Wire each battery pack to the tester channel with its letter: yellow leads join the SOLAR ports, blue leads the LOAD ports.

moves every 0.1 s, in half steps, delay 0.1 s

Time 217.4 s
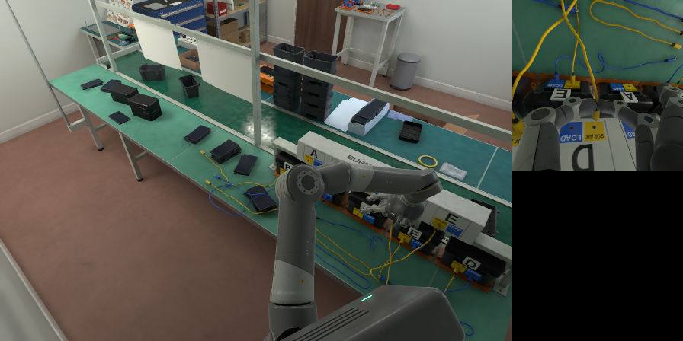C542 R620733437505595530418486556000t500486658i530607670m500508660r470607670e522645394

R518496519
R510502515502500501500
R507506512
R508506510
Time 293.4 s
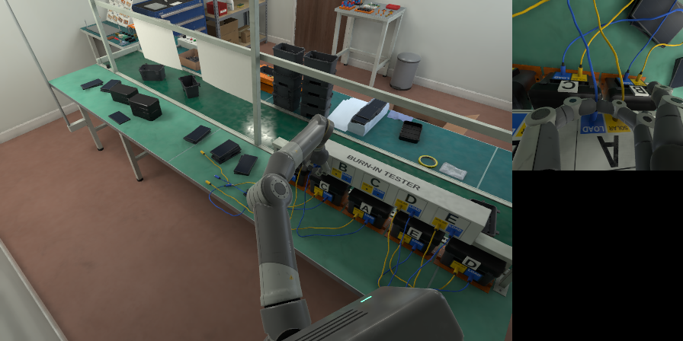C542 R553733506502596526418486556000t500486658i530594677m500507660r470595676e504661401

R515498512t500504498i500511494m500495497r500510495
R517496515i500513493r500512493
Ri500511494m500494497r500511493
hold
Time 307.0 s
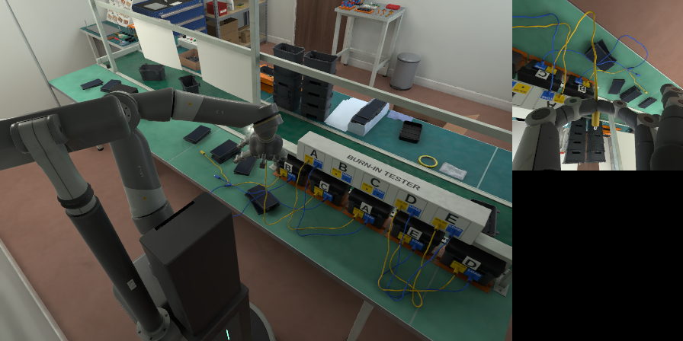C542 R506693478502591542403493521000t500487658i530611668m500508660r470610668e409607427

R575516466498514501500t500507497i500496502m500489494r500497502
R573516468496514501500t500507496i500496502m500489493r500496502
R570516469496514501500t500508495i500496502m500488492r500496502e549514534
R573516468498514501500t500509495i500496502m500487492r500496502e546528560
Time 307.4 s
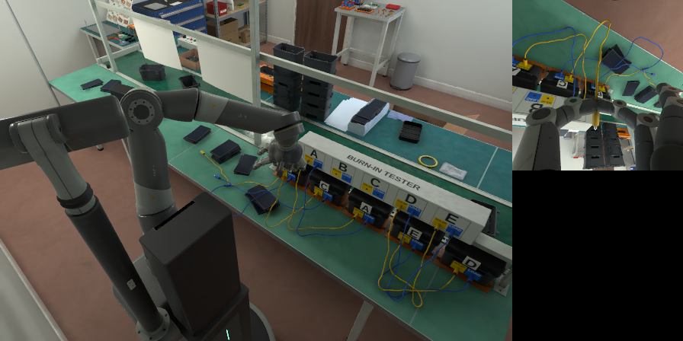C542 R522697471505592539405491531000t500487658i530605671m500508660r470605671e424605427

R575516466498514501500i500495503r500495503e547542579
R579518467498514501500t500505497i500493504m500492495r500493504e557552583
R589522462498516501500i500494503r500494503e574562582
R596528457498518501500i500495502r500495502e587556554
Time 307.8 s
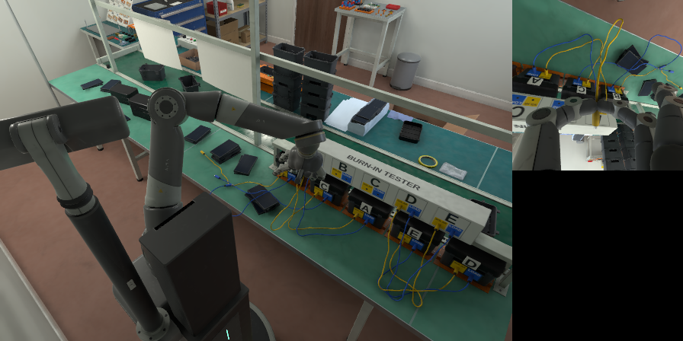C542 R540701463507593537410490542000t500487658i530599674m500508660r470599674e437614442

R599540462497516503500e597548526
R597550468497514503500t500507496m500489494e602548513
R595564478499510502500t500508496m500488493e599554510
R593576485499506502500t500509495m500486492
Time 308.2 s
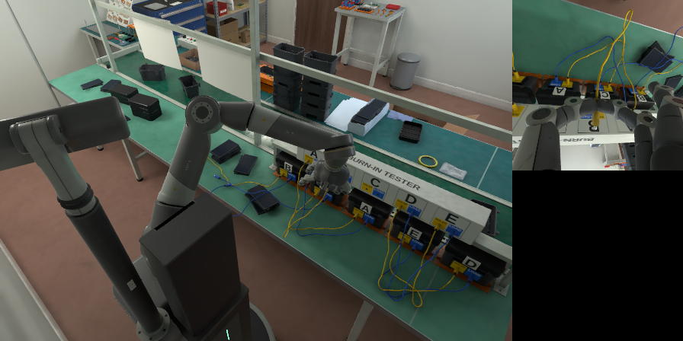C542 R562711455507594534415488552000t500487658i530595676m500508661r470595676e459626450

R592580489499506502500t500510494m500485490
R590578495500506500500t500511493m500483489
R579566513500504500500
R565548530
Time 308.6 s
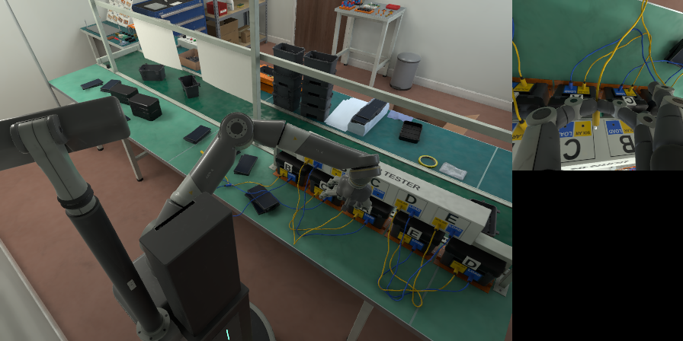C542 R582728453506594533418486555000t500488658i530595676m500508661r470595676e481641450

R541528532
R519512522
R505502512t500509495i500499501m500485491r500499501
R500498506t500506496m500490494
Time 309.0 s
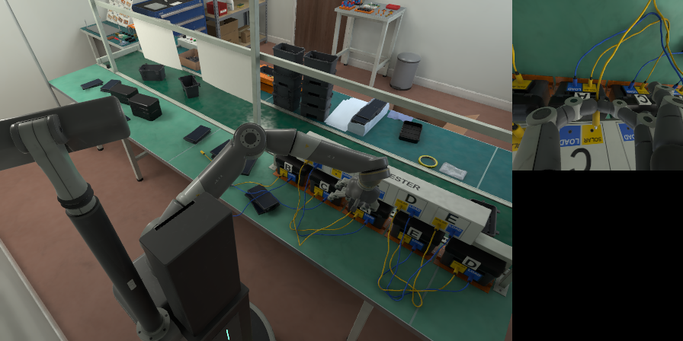C542 R590734458506594533418486555000t500488658i530595676m500508661r470595676e490650448

Rt500505497m500491495
hold
R500498500
hold
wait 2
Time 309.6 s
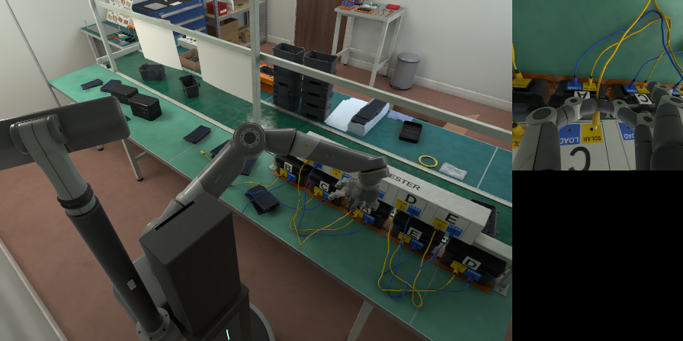C542 R590734459507594533418486556000t500487658i530594677m500508661r470594677e490649449

R505500505497500503500
R510502509492500506500
R513502512488498507500
R511502511488498507500
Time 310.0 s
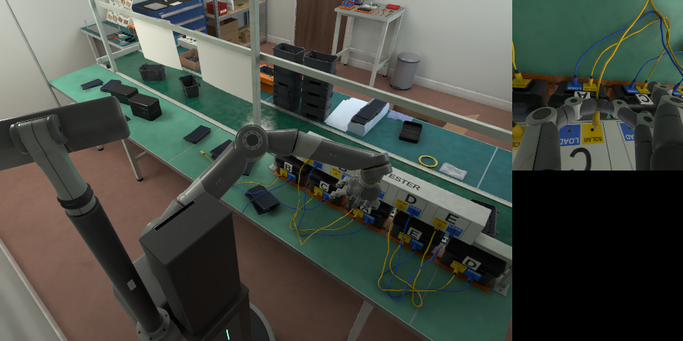C542 R592734460504596529418486556000t500487658i530594677m500508661r470594677e491651448

R511502511490498508500
R513502512490498508500
R513502512487498509500
R513502512488498507500
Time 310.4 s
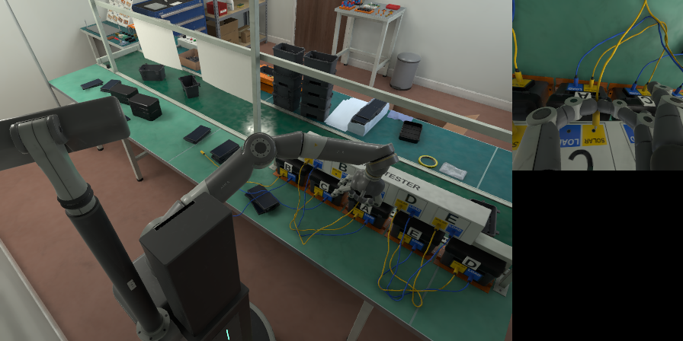C542 R594735462497598520418486556000t500487658i530594677m500508661r470594677e497657446

R511502511490498506500
R510502509492498506500
R508504508
R506510510499500502500
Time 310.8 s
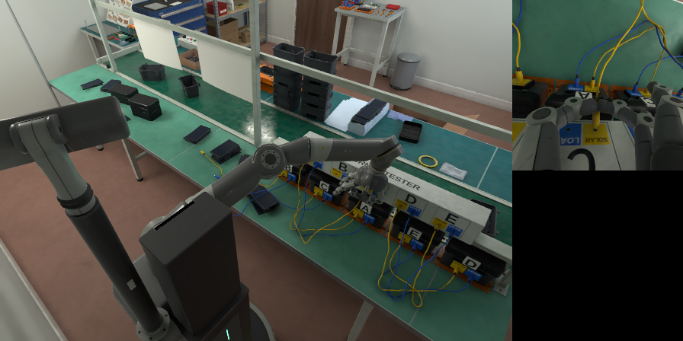C542 R597735464492599512418486555000t500487658i530594677m500508661r470594677e504664441

R504510516
R507510514
R508504510
R506496510t500506496m500490494
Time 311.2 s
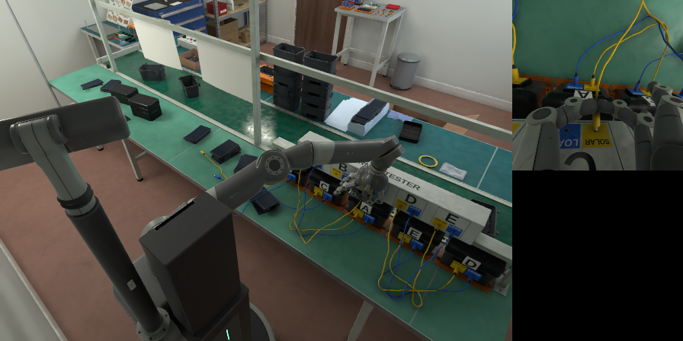C542 R598738467491599512418486556000t500487658i530594677m500508661r470594677e507668439

R502488509t500507496m500488493r500501500
R500480508t500508495m500487492
R497474510t500510494m500485490
R499476510t500511493m500483489
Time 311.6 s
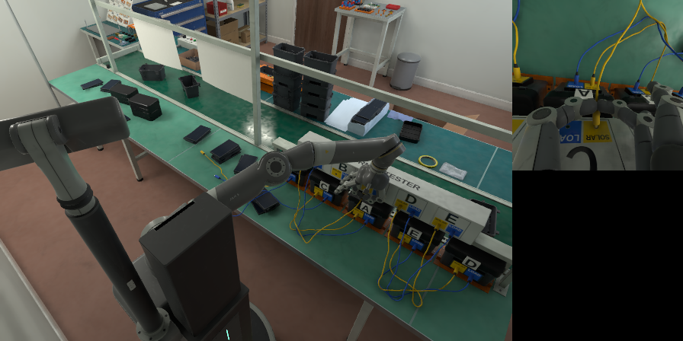C542 R598735467491599512418486556000t500487659i530594677m500508661r470595677e508669438

R504482516m500482488
R509488521
R510490525t500512492r500500499
R507494520
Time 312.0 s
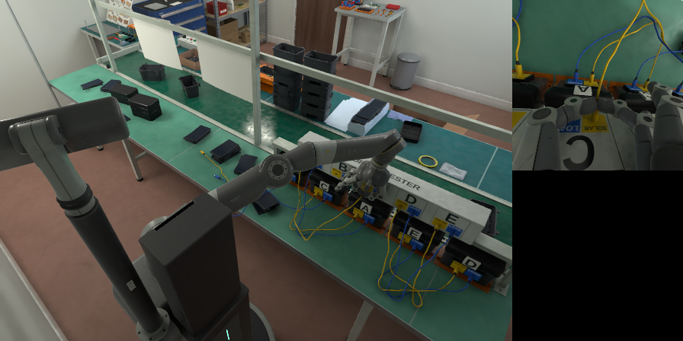C542 R598733468491599511418486556000t500487659i530594677m500508661r470595677e509670435

R507494520
hold
hold
R501498511
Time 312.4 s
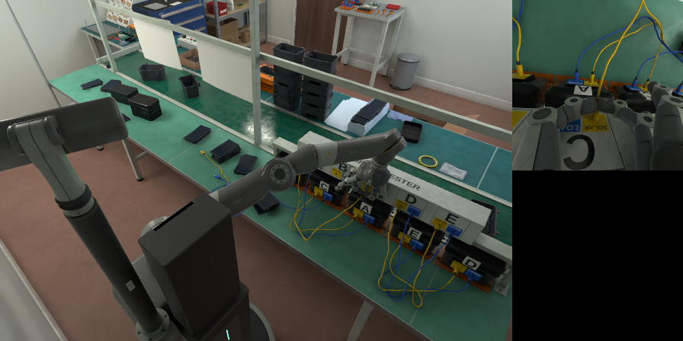C542 R599733468491599511418486556000t500487659i530594677m500509662r470595676e511672433

R496500501i500501499
R494500500t500507494i500508496m500488491r500507497
Rt500499497i500519489m500501496r500520489
R499496498t500493499i500520488m500509499r500523486
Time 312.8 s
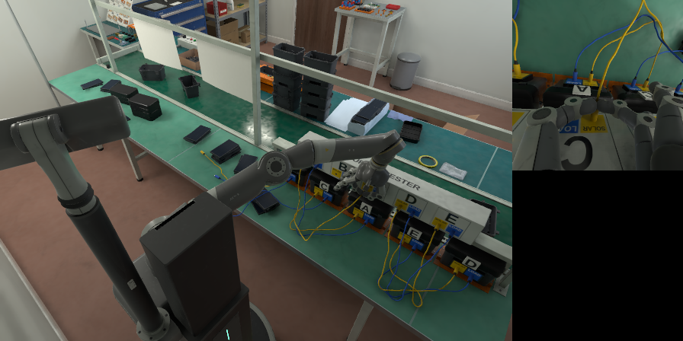C542 R598733469491599513418486556000t500486659i530599674m500508661r470599674e508668437

Rt500492500i500516489m500511500r500519487
Rt500493500i500513491r500513490
Rt500497500i500509493r500507494
Ri500506495m500501500
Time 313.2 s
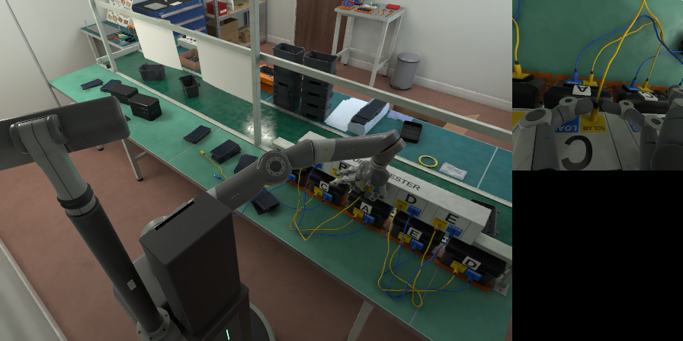C542 R598732468492599513418486556016t500479658i530621660m500518660r470623658e508668437

R500500500
hold
Ri500503497
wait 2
R489494487i500503497
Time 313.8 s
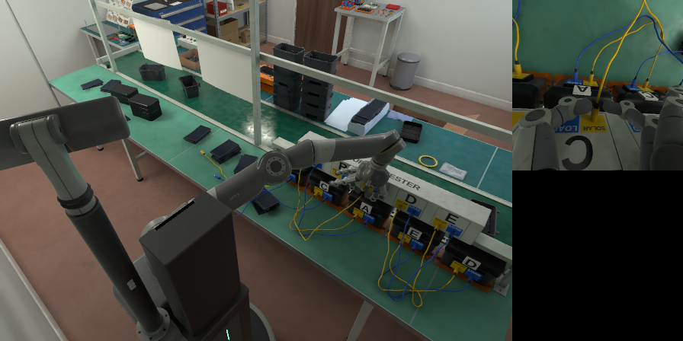C542 R598733468492599513418486556017t500479658i530620661m500519660r470625657e508668437

R474488472
R459474460i500503497
R448466453i500503497
R432478469500494500500i500503497
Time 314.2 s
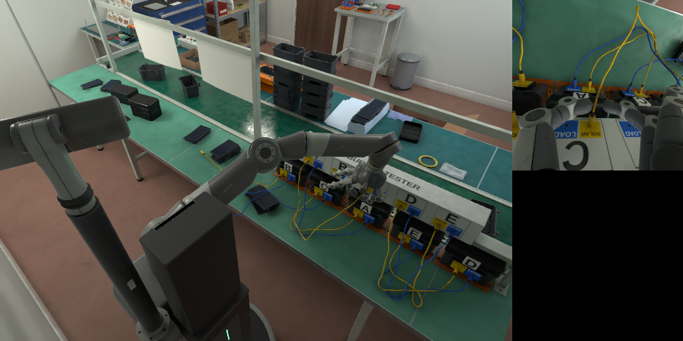C542 R592729461492599513418486555017t500479658i530618663m500519660r470625657e500659442

R416494490501488498500i500503497
R406506504501484498500
R396512512501482498500i500505496
R388518518501480498500i500506495
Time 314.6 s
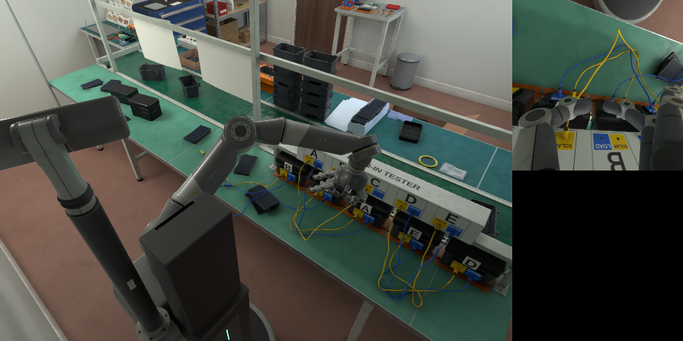C542 R572728459493599514413487547017t500479658i530616665m500519660r470625657e483646453

R384522525502478499500i500505496e400470542
R386522532502478499500i500505496e401476536
R390522539502478499500i500505496e406478527
R394524548504476499500i500505496e410482520
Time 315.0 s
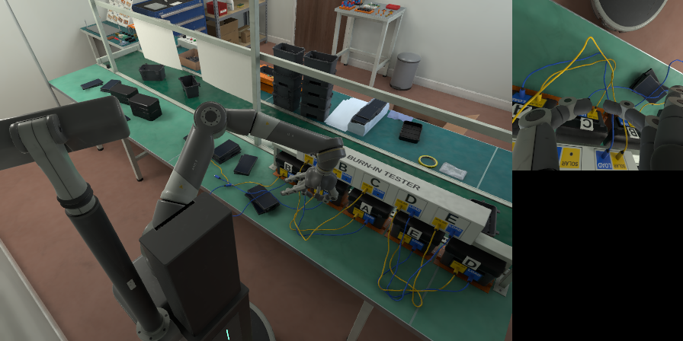C542 R547733465493598516406488532017t500479658i530621661m500519660r470625657e460638462

R400524556504476499500
R404524564504476499500
R409524571506476500500i500502498
R410524573506476500500
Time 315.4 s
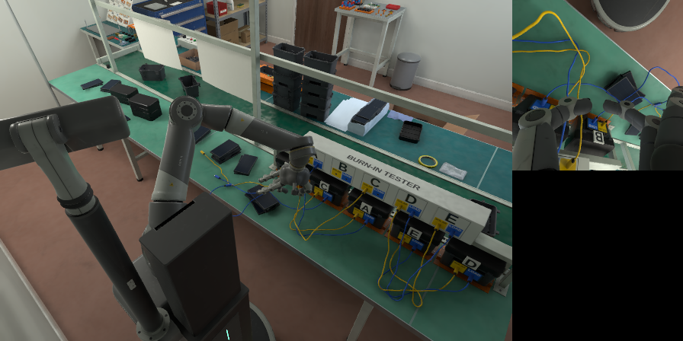C542 R525738479492598518401489513017t500479658i530623659m500519660r470625657e441635465

R412524574506476500500
R412524576506476500500e439504504
R414524576506476500500e441508505
R414524574506476500500e448506503
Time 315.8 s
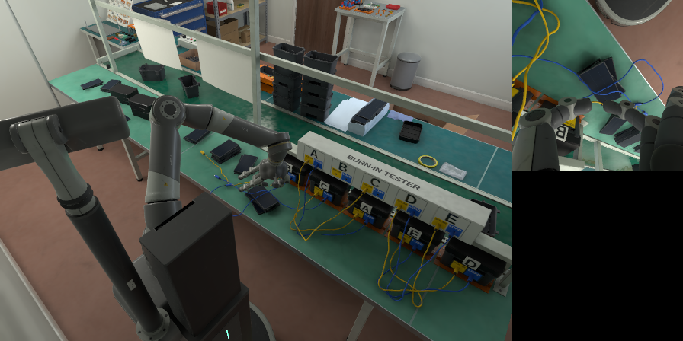C542 R505744496489597521401490494017t500479658i530623659m500519660r470625657e426634466

R412524574506476500500e452504500
R410524573508476500500e454508500
R410524573508476502500
R411522571506476502500
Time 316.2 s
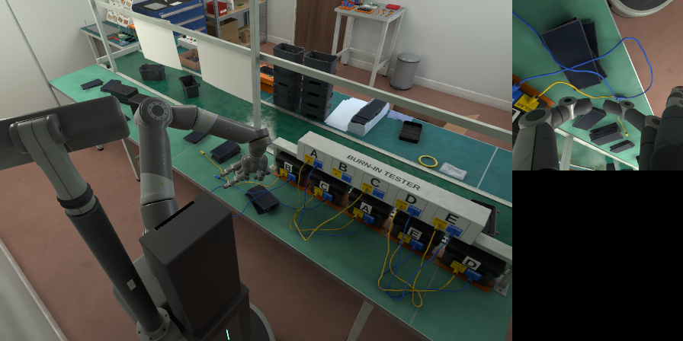C542 R485749512485596523403491475017t500479658i530623659m500519660r470625657e414636466

R411522571506476502500
R409524569508476502500
R409524569508476502500
R413522564508478502500e467522506
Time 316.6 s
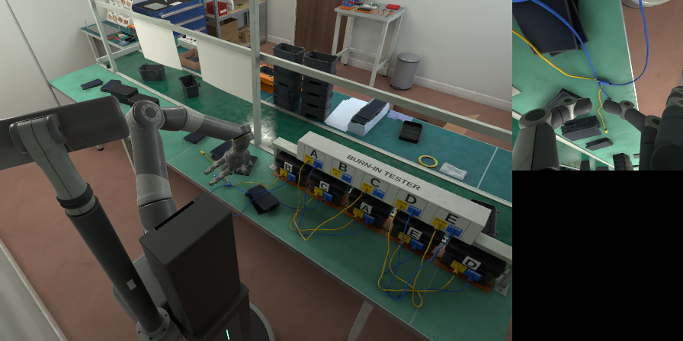C542 R464755528480595524410492457017t500479658i530623659m500519660r470625657e406639467

R423520556506480502500
R439516542506484502500
R464508526504490501500
R484504512502496501500
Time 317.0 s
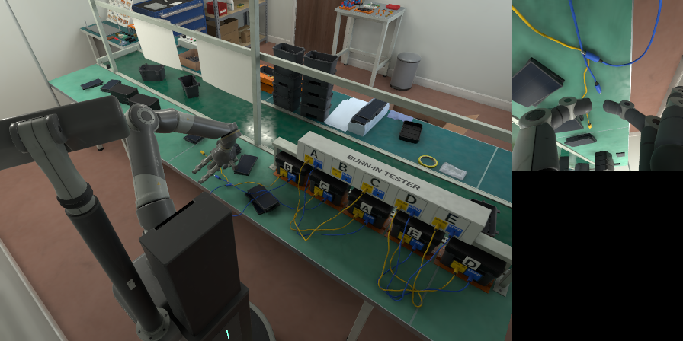C542 R449759539476594524417493445017t500479658i530623659m500519660r470625657e400643468

R495502505
hold
hold
hold
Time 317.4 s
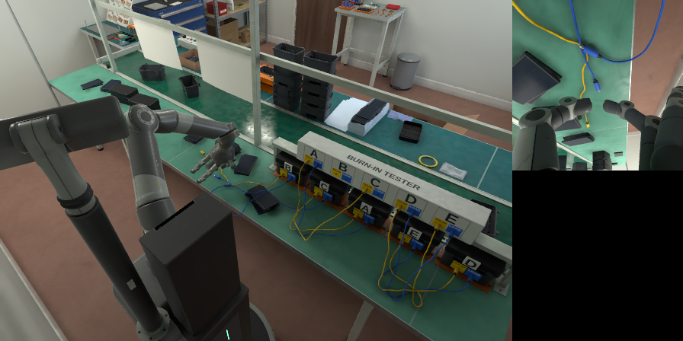C542 R447759540475594525417493444017t500479658i530623659m500519660r470625657e400644468

hold
R500508500500488500500
R499516502500474500500
R499528504500458500500
R497536503500446500500
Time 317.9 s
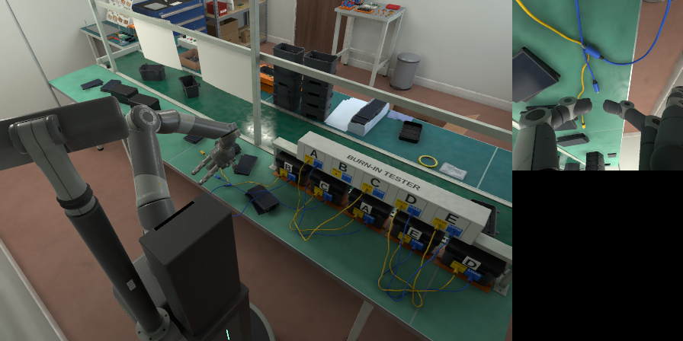C542 R447761540473594522423493436017t500479658i530623659m500519660r470625657e402646470

R499542504500444500500
R499546504499448502500
R499548502499466502500
R499548502500486500500
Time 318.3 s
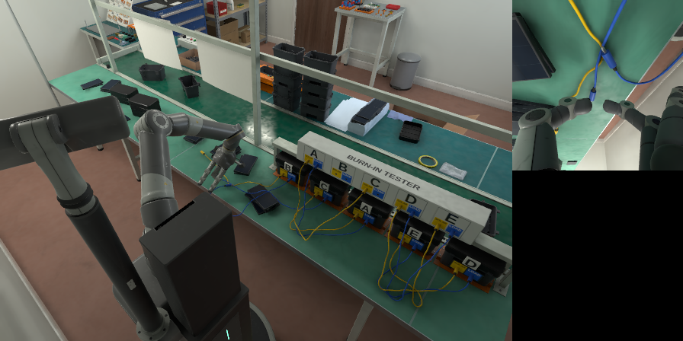C542 R447770541466594509456492411017t500479658i530623659m500519660r470625657e408655476

R499538502
R501524502
R502510501
R502504501
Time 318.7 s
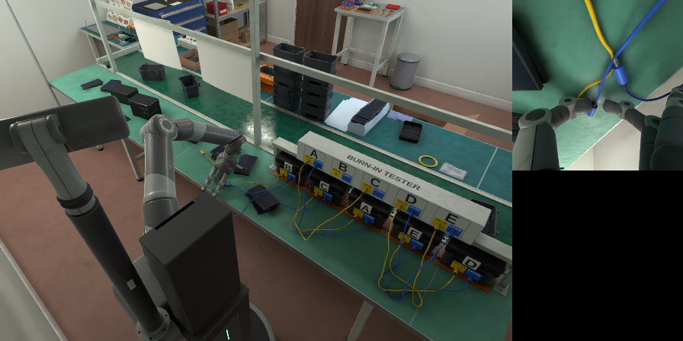C542 R447779541466594506462492408016t500479658i530623659m500519660r470625657e410661479

hold
hold
hold
Rt500504501i500502498m500495500
hold
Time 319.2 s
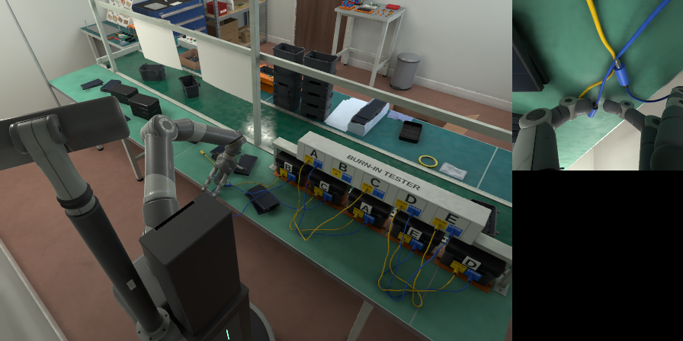C542 R447779542466594507462493408016t500480657i530623659m500519660r470625657e410661479

R501502498m500495500
Rt500504500m500495500
Rt500504500m500495500
Rt500504500m500495500
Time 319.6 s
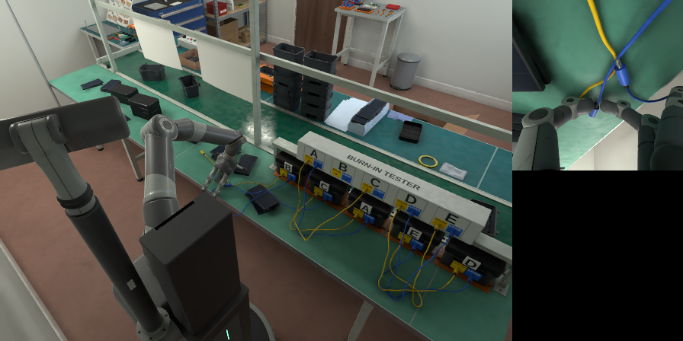C542 R447779542466594507462493408007t500483658i530622659m500513660r470625657e410661479

Rt500504500m500495500
Rt500505500m500495500
Rt500502498i500502498m500496498
Rt500507496i500499501m500489493r500494505
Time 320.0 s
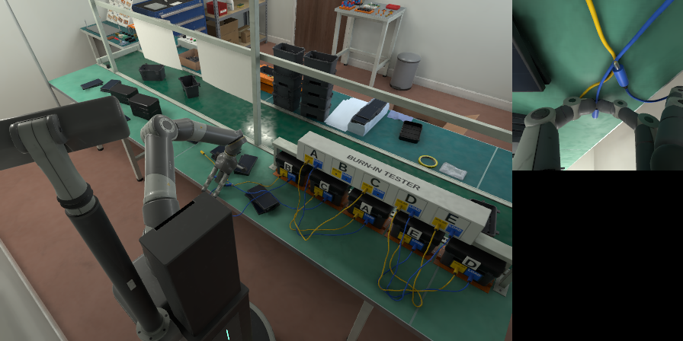C542 R447779542466594507462493408000t500485659i530622659m500509661r470625657e410661479

Rt500511493i500496504m500482488r500493506
Rt500513492i500492506m500480486r500492506
R499498498i500491507m500480487r500492506
R499490498i500492506r500492506
